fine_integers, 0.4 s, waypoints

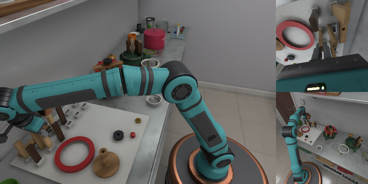R 878 -116 935, -14 -22 -97, 84 -54 0, 10. Base. Camera 600 414 1499, -18 -76 -62, -97 25 -2
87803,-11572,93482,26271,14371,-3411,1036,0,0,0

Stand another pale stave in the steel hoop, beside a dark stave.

87697,-11761,97102,26270,14371,-3412,30,14,-15,4
